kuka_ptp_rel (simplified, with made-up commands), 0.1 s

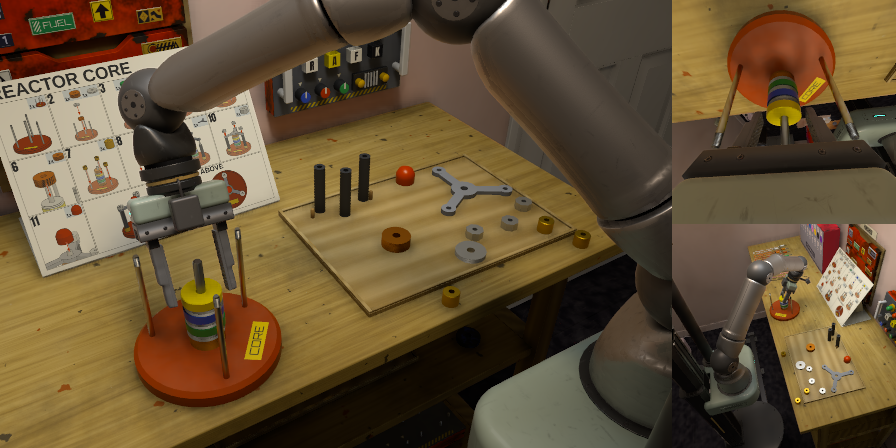R joints -36 42 11 80 14 79 44, 380 420 965, -47 3 -88, -7 -100 0, 61. Torso joints 500. Base. Camera -211 582 1479, 70 -42 -58, -51 -86 1

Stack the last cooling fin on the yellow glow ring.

PTP_REL {A1 0.43, A2 0.42, A3 -0.15, A4 -1.26, A5 -0.19, A6 1.02, A7 -0.31}
